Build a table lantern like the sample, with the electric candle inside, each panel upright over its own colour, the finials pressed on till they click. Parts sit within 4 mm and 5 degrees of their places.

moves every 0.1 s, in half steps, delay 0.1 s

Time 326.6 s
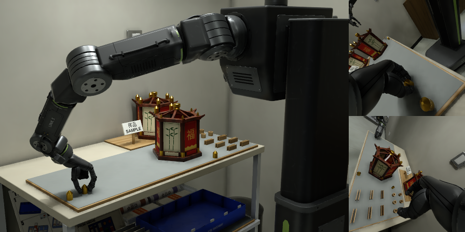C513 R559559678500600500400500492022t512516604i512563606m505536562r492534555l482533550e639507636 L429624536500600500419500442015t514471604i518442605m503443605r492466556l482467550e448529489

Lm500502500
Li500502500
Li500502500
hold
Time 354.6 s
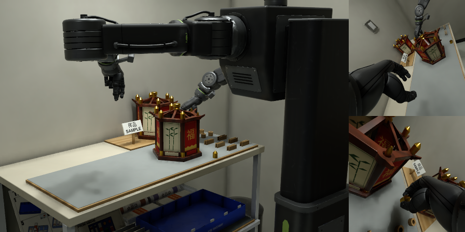C513 R514596665500600501400500493012t512531604i517556606m503555605r492534555l482533550e599524641 L452559573500600500491500400034t513484604i520437606m505437605r492466556l482467550e450511475

R512374447498454499500e530446510
R513386435498454501500e531452506
R517400420498458499500
R521424398498460499500
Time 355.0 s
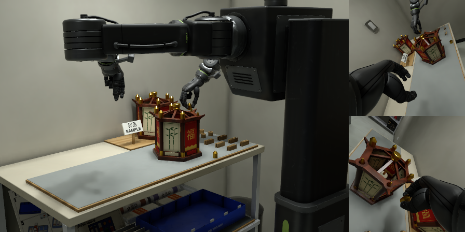C513 R515580656500600501404500472012t512531604i517556606m503555605r492534555l482533550e605515643 L452559573501600500491500400034t513484604i520437606m505437605r492466556l482467550e450511475

R524454380498460499500
R526478372498460499500e518486501
R525492374498462499500e515490500
R523500390498468499500
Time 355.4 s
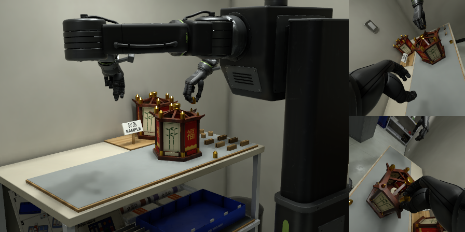C513 R519574637500600501413500452012t512531604i517556606m503555605r492534555l482533550e610512643 L452559573500600500491500400034t513484604i520437606m505437605r492466556l482467550e450511475

R518508416498476499500
R513510445498484499500
R508508471 L502500499
hold
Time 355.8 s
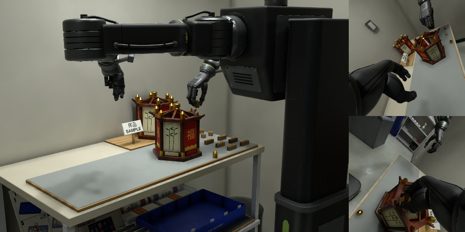C513 R521576626500600500418500442012t512531604i517556606m503555605r492534555l482533550e610512643 L452559573500600500491500400034t513484604i520437606m505437605r492466556l482467550e450511475

hold
L502498499
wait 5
R502500499
hold
hold
R502506499
R504514499
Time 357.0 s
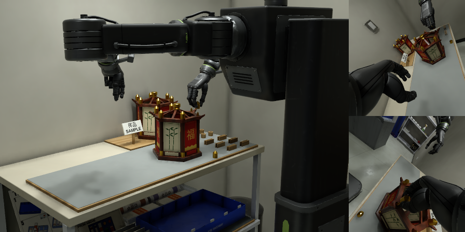C513 R521576625500600500419500442012t512531604i517556606m503555605r492534555l482533550e610512643 L452559573500600500491500400034t513484604i520437606m505437605r492466556l482467550e450511475

R504520499
R504520499
R502520499
R502520499
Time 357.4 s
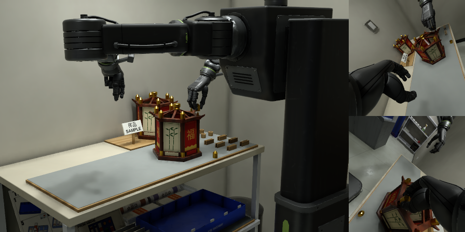C513 R521579625500600500419500442012t512531604i517556606m503555605r492534555l482533550e610514643 L452559573500600500491500400034t513484604i520437606m505437605r492466556l482467550e450511475

R502522499
R502520499
R502514499
Rt499498500i501500500
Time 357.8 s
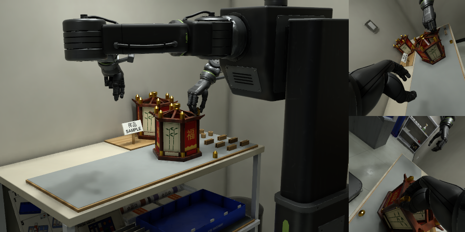C513 R521583625500600500419500442012t512531604i517556606m503555605r492534555l482533550e609516643 L452559573500600500491500400034t513484604i520437606m505437605r492466556l482467550e450511475

Rm501497500
Rt500498500
hold
Rt501501500m500498499
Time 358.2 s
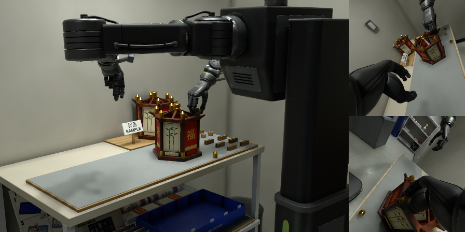C513 R521583625500600500419500442014t511528605i518556606m504554606r492534555l482533550e609516643 L452559573500600500491500400034t513484604i520437606m505437605r492466556l482467550e450511475

Rt501504499i500499499m499500499
hold
Rt500501500i499500500
Rt500499500i500500501m501499500
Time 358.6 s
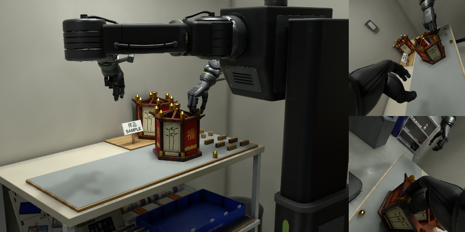C513 R521583625500600500419500442013t512529604i518556605m503554605r492534555l482533550e609516643 L452559573500600500491500400034t513484604i520437606m505437605r492466556l482467550e450511475

Rt500498500i500501500m501500500
Rt500497500i500502500m501501500
R502490501t500497500i500503500m500503500
R502472499t500496500i500504500m500503500e504480501
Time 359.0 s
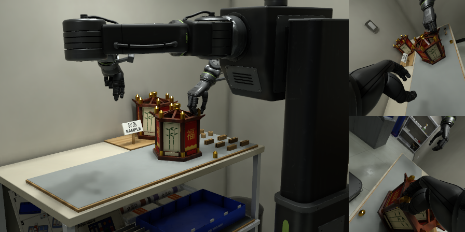C513 R521583625500600500419500442017t512527604i518557606m504555605r492534555l482533550e609516643 L452559573500600500491500400034t513484604i520437606m505437605r492466556l482467550e450511475

R507448498500504500500t500490500i501507499m500508500
R516430496500512500500i501505499m501506500
R535428495500524500500t501494500i502502500
R560440491500534500500
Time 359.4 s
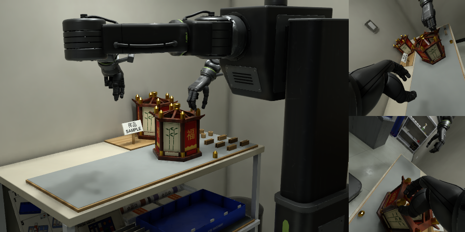C513 R523574625500600500415500447033t512517604i519563605m505562605r492534555l482533550e613510643 L452559573501600500491500400034t513484604i520437606m505437605r492466556l482467550e450511475

R582468487500542500500
R595504484500544500500
R587536484498546499500
R568560487498546499500
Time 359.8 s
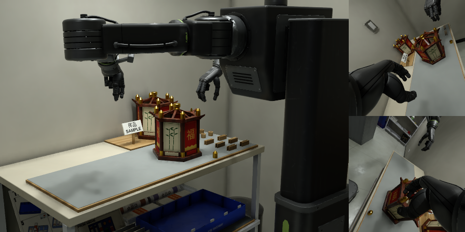C513 R535571623500600501406500465033t513517604i520563606m505562605r492534555l482533550e629507640 L452559573500600500491500400034t513484604i520437606m505437605r492466556l482467550e450511475

R544578491498546499500
R527594493500546500500
R518608494500546500500
R512616495500546500500
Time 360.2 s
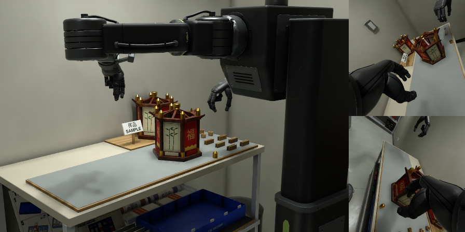C513 R542586622501600500400501494034t513517604i520563606m505562605r492534555l482533550e633515638 L452559573500600500491500400034t513484604i520437606m505437605r492466556l482467550e450511476

R506616493499542502500e487584494
R494610490501534502500
R485594486501522502500
R477574486502512501500
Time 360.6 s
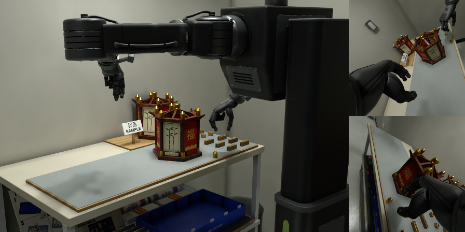C513 R542603621500600499401500513034t513517604i520563606m505562605r492534555l482533550e630528637 L452559573500600500491500400034t513484604i520437606m505437605r492466556l482467550e450511475

R478548488
R488526493
hold
hold
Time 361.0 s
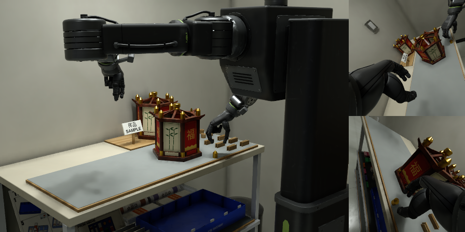C513 R539611620500600500401500516034t513517604i520563606m505562605r492534555l482533550e626533637 L452559573500600500491500400034t513484604i520437606m505437605r492466556l482467550e450511476

hold
hold
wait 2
R494516498
R490534497
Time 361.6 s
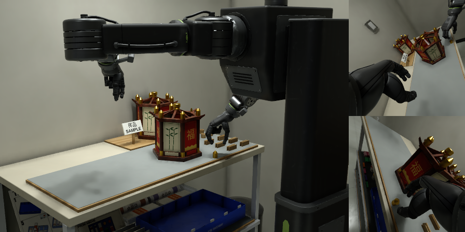C513 R539612619500600500401500516034t513517604i520563606m505562605r492534555l482533550e626534637 L452559573500600500491500400034t513484604i520437606m505437605r492466556l482467550e450511475

R488548497
R492552498
R497552497
R501546498
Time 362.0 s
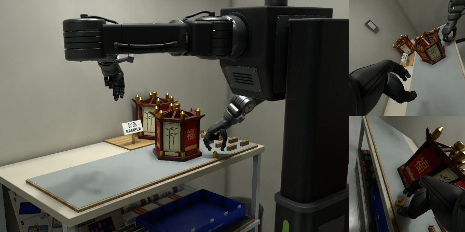C513 R537619619500600500401500516034t513517604i520563606m505562605r492534555l482533550e623539636 L452559573500600500491500400034t513484604i520437606m505437605r492466556l482467550e450511476

R502532499
hold
hold
hold
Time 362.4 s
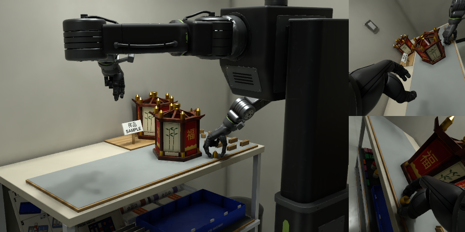C513 R537624619500600500401500516034t513517604i520563606m505562605r492534555l482533550e622542635 L452559573500600500491500400034t513484604i520437606m505437605r492466556l482467550e450511475

hold
Rt500504501i498498501m499498501
hold
Rt500505501i499497500
Rt501507500i500496500m499497500
Rt501508499i500496499m499497500
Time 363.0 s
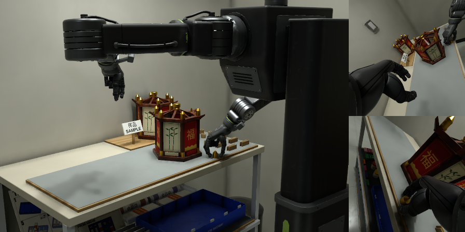C513 R537624619500600500401500516025t513522606i518560606m504560606r492534555l482533550e622542635 L452559573500600500491500400034t513484604i520437606m505437605r492466556l482467550e450511475

Rt501507499i500496499m500497500
Rt501505499i499496499m500497499
Rm500497500
Ri500499500m500497500
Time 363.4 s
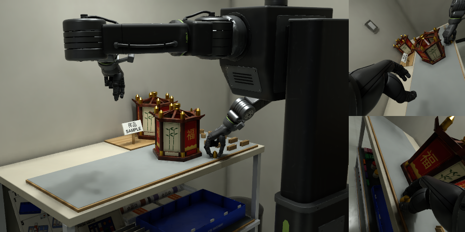C513 R537624619500600500401500516015t514529605i518555605m503557605r492534555l482533550e622542635 L452559573500600500491500400034t513484604i520437606m505437605r492466556l482467550e450511475

Rt500501500i500499500
Rt500502500
Rt499503499m500500499
Rt499504499
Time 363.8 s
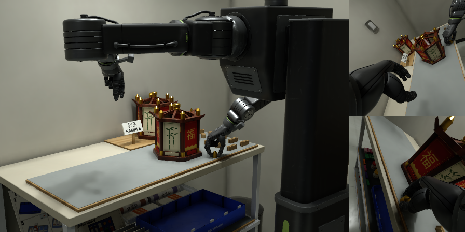C513 R537624619500600500401500516013t514529605i518555605m503555606r492534555l482533550e622542635 L452559573500600500491500400034t513484604i520437606m505437605r492466556l482467550e450511475

hold
R507492498t499504499i500498500
R518478496t499503499m500498499e513480506
R526460497t499502499i501497499m500497499
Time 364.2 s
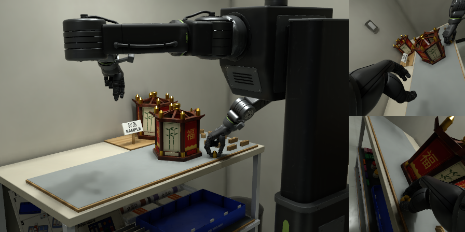C513 R538623619500600500401500516012t513531604i518555606m503556605r492534555l482533550e623541635 L452559573500600500491500400034t513484604i520437606m505437605r492466556l482467550e450511475

R530446498t499501499i501498499
R526430497m500498500
R517410498
R509390498
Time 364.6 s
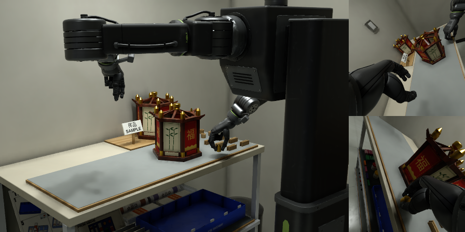C513 R542614619500600500401500517012t512529604i519554605m503555605r492534555l482533550e629534636 L452559573500600500491500400034t513484604i520437606m505437605r492466556l482467550e450511475

R504376499t500501501i499501501m500499500
R497370503t500502501e516426510
R487368511m500498499e507424512
R470376527t500503500m501497499e490430514
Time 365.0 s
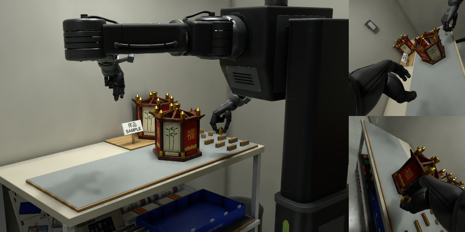C513 R542594619500600500401500517013t512529605i518555606m503555606r492534555l482533550e632523637 L452559573500600500491500400034t513484604i520437606m505437605r492466556l482467550e450511476

R450394547t500501500e471438517
R431418564t499497500m501497499e449450520
R417448579e432462521
R411470586e418472520
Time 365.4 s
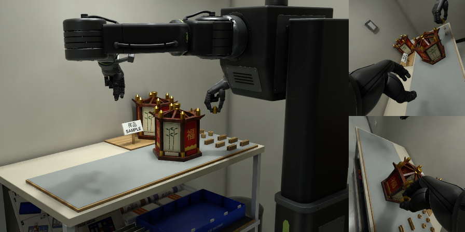C513 R534578627500600500401500516014t512527606i518555606m504554605r492534555l482533550e626514640 L452559573500600500491500400034t513484604i520437606m505437605r492466556l482467550e450511476

R411484584t500502499m499501500
R423494573m499503501
R441500559t500503499m499504501
R461506539t500504499m499502501
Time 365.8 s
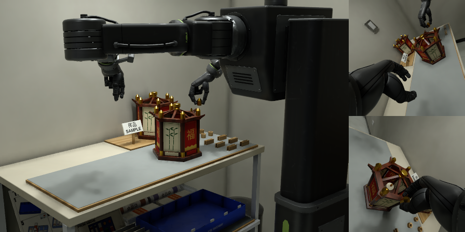C513 R518576642501600499401501516015t512528605i518555606m503556606r492534555l482533550e614512643 L452559573500600500491500400034t513484604i520437606m505437605r492466556l482467550e450511475

Rt500502500m500499500
Rt500501500
hold
Rm500497499
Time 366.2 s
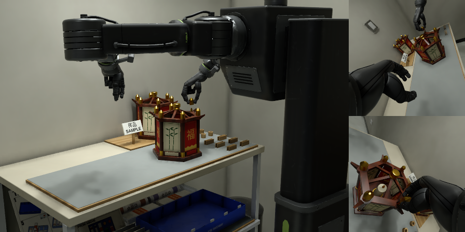C513 R516576644500600500401500516014t512529605i518555606m503556606r492534555l482533550e611512643 L452559573500600500491500400034t513484604i520437606m505437605r492466556l482467550e450511475

Rt500499500m501496499
hold
Rt500499500m501497499
Rm500498499
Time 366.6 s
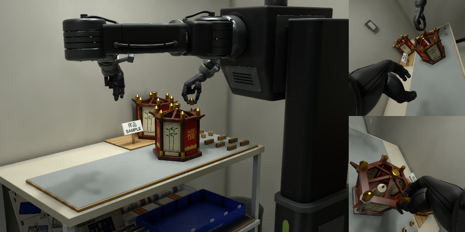C513 R516577644500600500401500516014t512527605i518555606m504554605r492534555l482533550e611512643 L452559573500600500491500400034t513484604i520437606m505437605r492466556l482467550e450511475

Rt500502499m499499499
Rt500504499m499501499
Rt501506499m499502500
hold
